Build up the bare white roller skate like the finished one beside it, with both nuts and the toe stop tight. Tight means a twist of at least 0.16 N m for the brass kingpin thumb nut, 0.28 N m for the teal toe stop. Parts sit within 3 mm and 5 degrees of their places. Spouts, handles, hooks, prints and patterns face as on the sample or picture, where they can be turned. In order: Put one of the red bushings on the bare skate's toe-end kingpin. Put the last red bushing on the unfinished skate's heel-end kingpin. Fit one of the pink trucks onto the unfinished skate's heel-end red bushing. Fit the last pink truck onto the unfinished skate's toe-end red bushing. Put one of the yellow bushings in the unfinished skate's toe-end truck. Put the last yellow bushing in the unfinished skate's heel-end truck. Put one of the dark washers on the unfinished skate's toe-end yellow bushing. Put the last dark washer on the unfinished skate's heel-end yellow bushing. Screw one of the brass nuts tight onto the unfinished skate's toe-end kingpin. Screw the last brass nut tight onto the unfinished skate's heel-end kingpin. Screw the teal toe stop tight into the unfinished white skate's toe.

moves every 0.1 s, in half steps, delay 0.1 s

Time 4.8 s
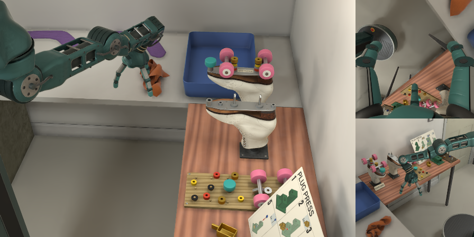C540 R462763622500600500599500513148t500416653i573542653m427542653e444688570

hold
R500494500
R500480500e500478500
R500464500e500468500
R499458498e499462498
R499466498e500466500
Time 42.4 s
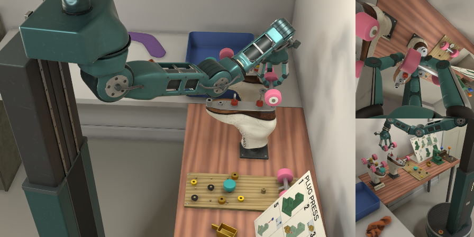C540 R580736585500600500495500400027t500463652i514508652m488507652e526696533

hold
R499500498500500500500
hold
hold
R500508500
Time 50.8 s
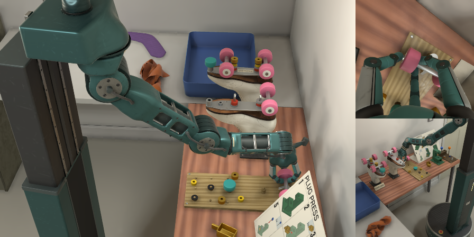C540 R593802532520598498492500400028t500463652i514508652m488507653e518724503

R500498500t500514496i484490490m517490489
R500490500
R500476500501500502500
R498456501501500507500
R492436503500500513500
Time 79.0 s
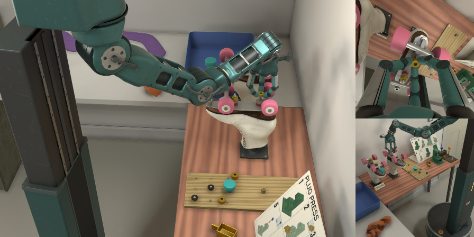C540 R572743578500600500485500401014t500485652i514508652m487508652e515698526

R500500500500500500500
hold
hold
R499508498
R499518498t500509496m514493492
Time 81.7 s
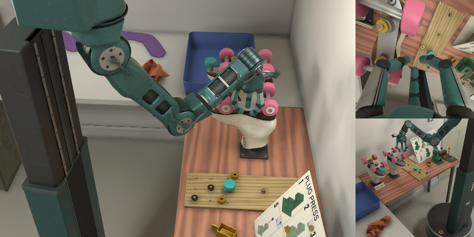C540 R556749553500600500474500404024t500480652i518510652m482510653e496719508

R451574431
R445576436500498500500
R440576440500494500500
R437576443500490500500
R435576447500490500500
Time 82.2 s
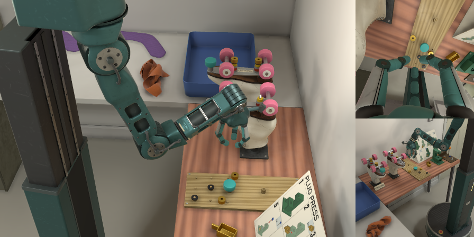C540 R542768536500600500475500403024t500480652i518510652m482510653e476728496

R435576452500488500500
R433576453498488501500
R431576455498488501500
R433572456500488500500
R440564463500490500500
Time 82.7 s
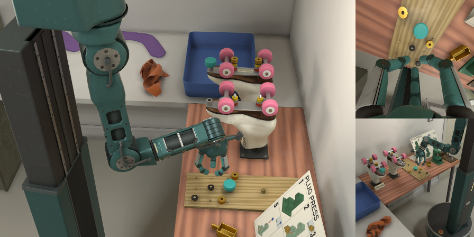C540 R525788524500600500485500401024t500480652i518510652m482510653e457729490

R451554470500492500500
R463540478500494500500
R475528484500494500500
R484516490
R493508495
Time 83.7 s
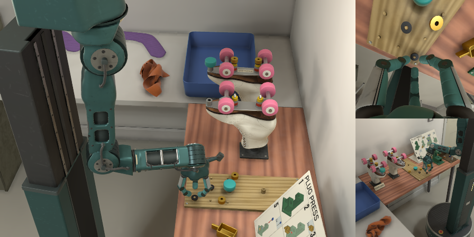C540 R514799517500600500491500400024t500480652i518510652m482510653e449729488

R498528501
R500534500
R503532500
R500524500
R500514500
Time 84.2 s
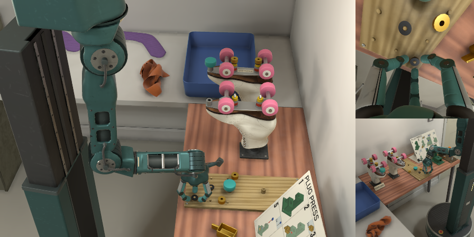C540 R514807517500600500491500400031t500476653i521512652m479512653e451729489

hold
hold
hold
Rt500505500i496498500m505497500
hold
Rt500505500i496498500
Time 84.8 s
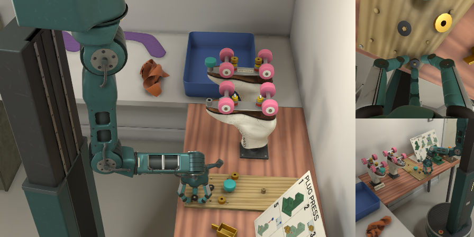C540 R514807517500600500491500400028t500478653i520511652m481511653e451729489

Rt500505500i496497500m505497500
Rt500505500i496498500m505497500
Rt500501500i495497500m503499500
Rt500503498i496498498m504497497
Rt500506496i492495495m509495494
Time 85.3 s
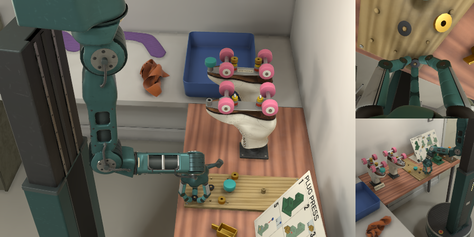C540 R514807517500600500491500400019t500482653i516509654m485509654e451729489

Rt500510495i489494493m512493493
Rt500509496
R500494500
R500480500
R508460504
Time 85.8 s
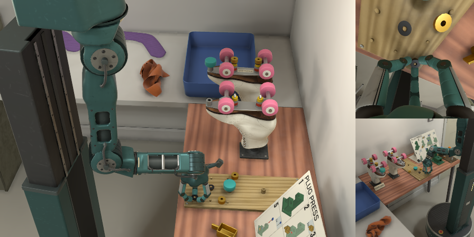C540 R514806517500600500491500400017t500483652i516509652m486508652e450729489

R520440512500502500500
R536426523498504501500
R550418532498506501500
R562416537500506500500
R566418542500508500500
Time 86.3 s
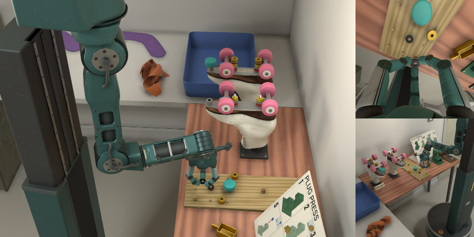C540 R524787523500600500488500401017t500483652i516509652m486508652e458730490

R567422544500508500500
R567424547500508500500
R568424548500508500500
R568424551501508502500
R566426555501506502500
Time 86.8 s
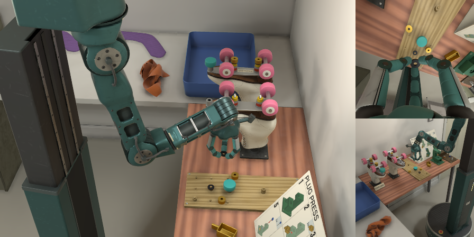C540 R541767535500600500481500402017t500483652i516509652m486508652e478727497

R563428557502504499500
R558428561
R553428568
R544430575500496500500
R534434582500492500500
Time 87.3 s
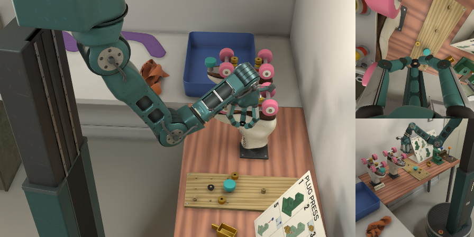C540 R555750550500600500479500402017t500483652i516509652m486508652e495720506

R522440590500488500500
R504450593500484500500
R485468588502484499500
R468488573502484499500
R462504552502486499500
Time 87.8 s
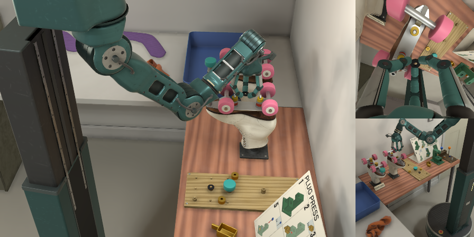C540 R557738573500600500491500400017t500483652i516509652m486508652e506709521

R468510533500490500500
R477512516500494500500
R488508507500496500500
R494504502
R498500501
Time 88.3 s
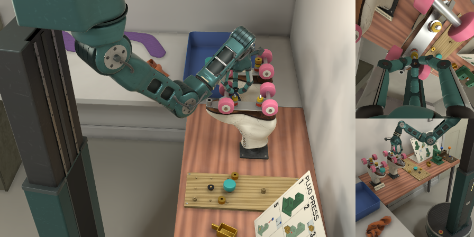C540 R550740579500600499498499400017t500483652i516509652m486508652e502709525

Rt500507497i489493494m511495495
hold
hold
R500508500
R500518500
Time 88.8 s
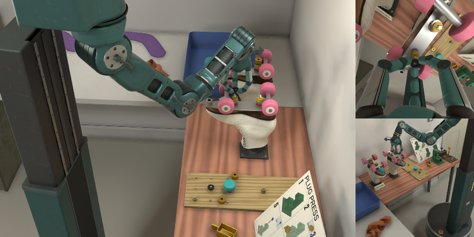C540 R550740580500600500498500400017t500483652i516509652m486508652e502709525

R498522501
R498518501
R500514500
R499512498
hold
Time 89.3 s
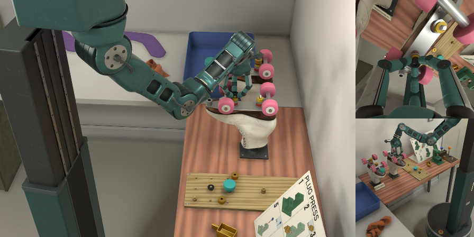C540 R550745580500600499498499400017t500483652i516509652m486508652e501710524

R500502500
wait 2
R500502500
R500506500
R500508500501498502500
R500508500
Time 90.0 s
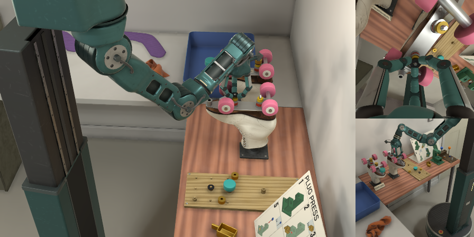C540 R550746580500600500498500400017t500483652i516509652m486508652e501710524

hold
hold
R500500500
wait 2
Rt500506498i492494496m508496496
R500498500t500502499i497498499m503499499
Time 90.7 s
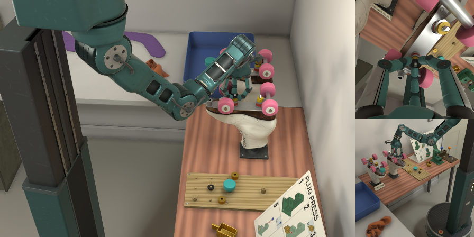C540 R550747580499600500499500400017t500483652i516509652m486508652e501711523

R500496500t500499500i501500500m499500500
R500492500t500499500i501501500m499501500
R500484500t500498500i502501500m498501500
R502474499t500498500m498501500
R514458492500504500500i502501500
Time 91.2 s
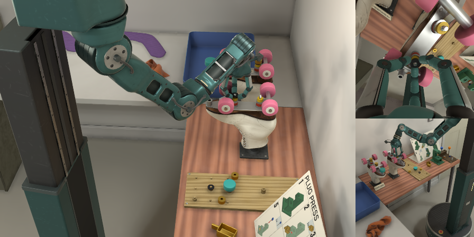C540 R550745580499600500499500400022t500481652i518510653m484509653e502710524

R527448479500506500500t500498500i501500500m497501500
R540470451500508500500
R544504423500508500500
R531540407500510500500t500499500
R514558408500510500500
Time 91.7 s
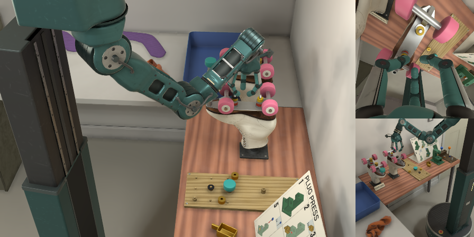C540 R557738571500600500494500400026t500479652i519511653m481511653e506709520

R495574415500510500500
R482580425499510498500
R471586434499508498500
R465588439499506498500
R457588445
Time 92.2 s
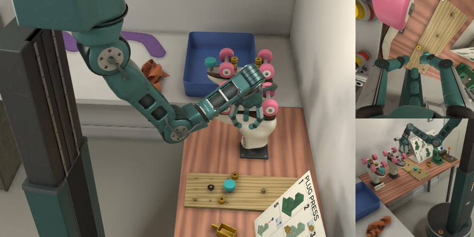C540 R555759548500600500485500401027t500478652i519511653m481511653e493721504

R451586450
R444586455500498500500
R441586460500494500500
R438586463498492501500
R441582467498494501500
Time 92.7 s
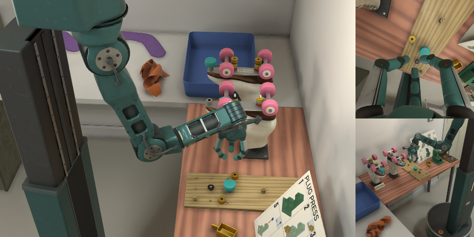C540 R543780537500600500486501401027t500478652i519511653m481511653e478727497

R448574472500494500500
R456562476500494500500
R468546482500496500500
R477530487500498500500
R487518493
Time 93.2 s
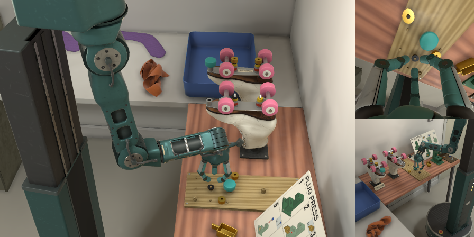C540 R531797530500600500491500400027t500478652i519511653m481511653e467729493

R495510497
hold
hold
hold
R500514500t500498500i502501500m498501500
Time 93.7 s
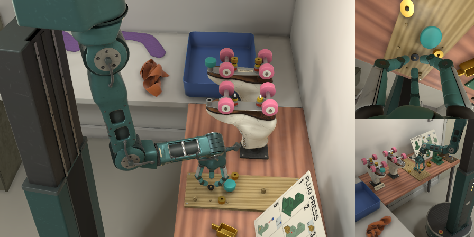C540 R529800529500600500491500400027t500478652i519511653m481511653e465729492

R500526500
R500534500t500498500i502501500
R500532500
R500524500
R500512500
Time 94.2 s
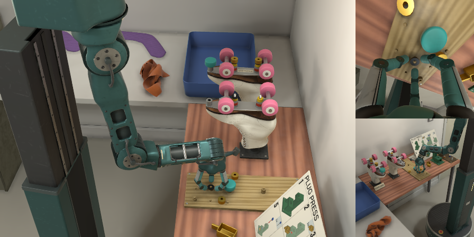C540 R529806529500600500491500400031t500476652i521512653m479512653e467729492

R500504500
hold
hold
Rt500505500i495497500m505497500
hold
Rt500505500
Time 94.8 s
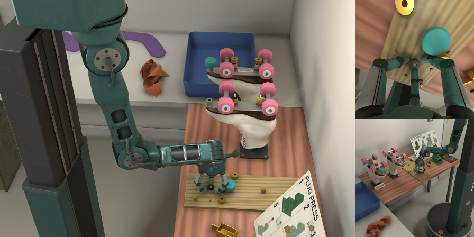C540 R529808529500600500491500400027t500478652i519511653m481511653e467729493

Rt500505500i495497500m505497500
Rt500505500i495497500m505497500
Rt500501500i498499499m502499499
Rt500504498i494497496m506496496
Rt500507496i490494494m510494494
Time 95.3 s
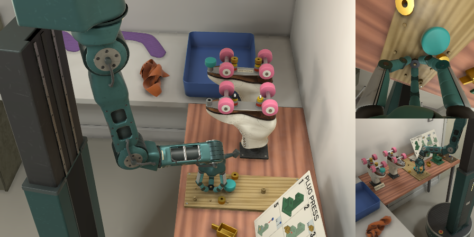C540 R529807529500600500491500400020t500482653i516509653m484509653e467729493

Rt500509495i488493493m512493493
Rt500508496i489494494m511494494
R500494500
R500480500
R501460502
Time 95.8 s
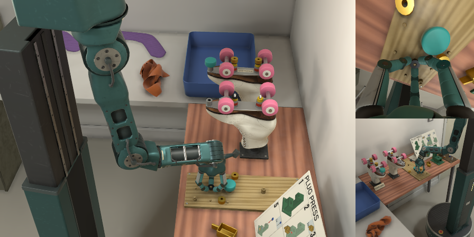C540 R529807529500600500491500400017t500483652i515509652m485509652e467729493

R507436505500502500500
R517416512500508500500
R532404518500512500500
R544402527500512500500
R552404530500512500500
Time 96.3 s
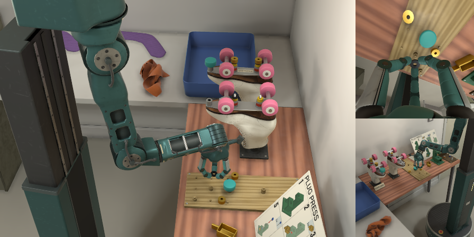C540 R533787531500600500485500401017t500483652i515509652m485509652e469729494

R557410534500514500500
R561412539500514500500
R560414544500510500500
R557414550500506500500
R552418556
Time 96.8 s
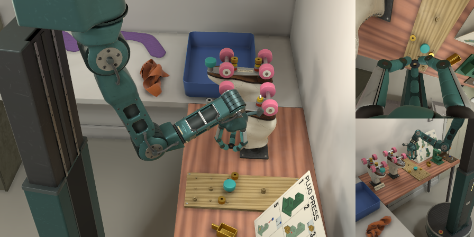C540 R548764541500600500475500403017t500483652i515509652m485509652e487724502

R546422565500498500500
R541426572500494500500
R538428577500492500500
R535434584500490500500
R534444588500488500500
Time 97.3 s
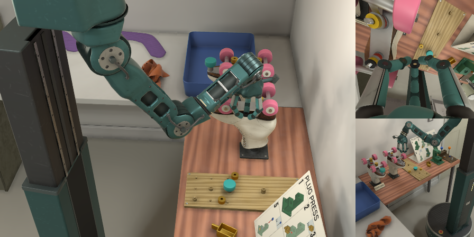C540 R559744560500600500479500402017t500483652i515509652m485509652e504712515

R537462580502490499500
R545484567502494499500
R544500547
R535510526
R526512510
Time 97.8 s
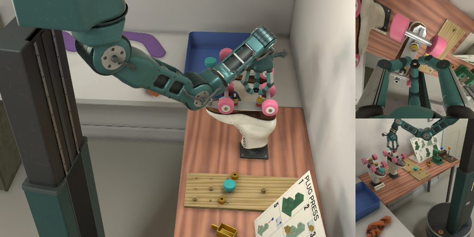C540 R569738577500600499485499401017t500483652i515509652m485509652e514699526

R515508503
R507504502
hold
hold
hold
